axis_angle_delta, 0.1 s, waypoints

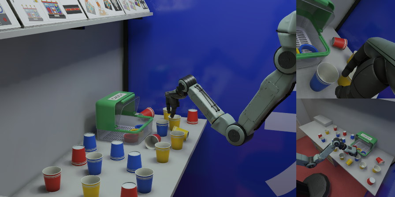R 700 -208 145, 16 -15 -97, 71 -67 22, 13, tips 20 32 149, 21 76 150, 8 52 90, -13 48 79. Base. Camera -158 1530 742, 48 -84 -26, -87 -50 1

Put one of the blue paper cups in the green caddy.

position: 1.5 0.3 -1.0; rotation: -0.13 -0.41 -0.90 2.7; gripper: 0.6; thumb: 0.0 0.7 -0.1; index: 0.1 -0.6 -0.1; middle: 0.0 0.0 -0.2; ring: 0.0 0.1 -0.2
